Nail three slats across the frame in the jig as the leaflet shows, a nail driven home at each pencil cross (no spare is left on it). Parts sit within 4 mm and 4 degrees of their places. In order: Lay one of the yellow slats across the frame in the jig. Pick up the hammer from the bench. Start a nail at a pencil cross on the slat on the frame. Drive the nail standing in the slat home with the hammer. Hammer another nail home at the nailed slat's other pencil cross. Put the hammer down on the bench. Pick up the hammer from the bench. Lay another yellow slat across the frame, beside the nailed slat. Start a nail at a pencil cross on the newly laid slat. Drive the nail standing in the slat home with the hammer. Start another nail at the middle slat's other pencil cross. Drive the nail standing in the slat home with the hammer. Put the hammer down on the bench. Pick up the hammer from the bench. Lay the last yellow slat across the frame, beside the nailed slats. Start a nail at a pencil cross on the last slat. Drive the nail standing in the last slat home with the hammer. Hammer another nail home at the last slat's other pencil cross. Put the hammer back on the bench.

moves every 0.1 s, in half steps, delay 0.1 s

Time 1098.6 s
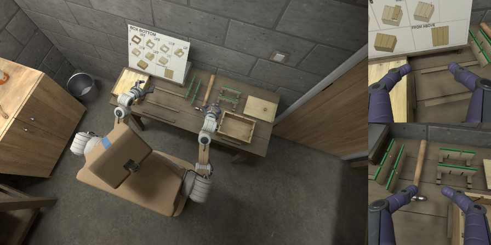C572 R538800375517563575597501477038t500473645i500527646e518800276 L436795412539557572588500453059t500538646i500462646e396801317

hold
hold
hold
hold
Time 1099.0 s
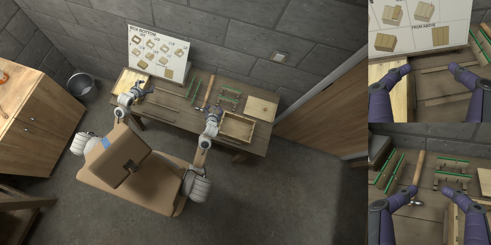C572 R539798374518557580598500478038t500473645i500527646e510801274 L436796412539557572588500453059t500538646i500462646e396801317

hold
hold
hold
hold
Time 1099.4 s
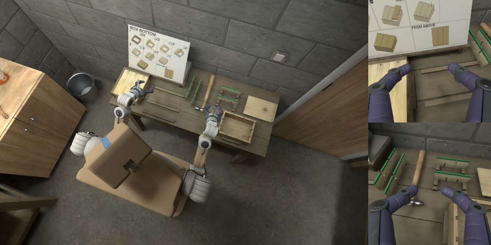C572 R540798374518557580598500478038t500473645i500527646e510801273 L436795412539557572588500453059t500538646i500462646e396801317

hold
hold
hold
hold
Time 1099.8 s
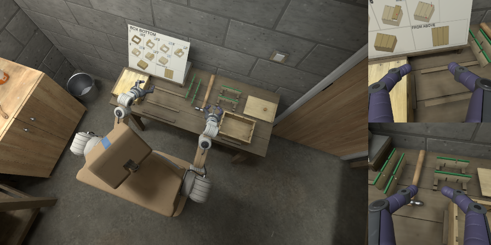C572 R540798374518557580598500478038t500473645i500527646e510801273 L436796412539557572588500453059t500538646i500462646e396801317

done
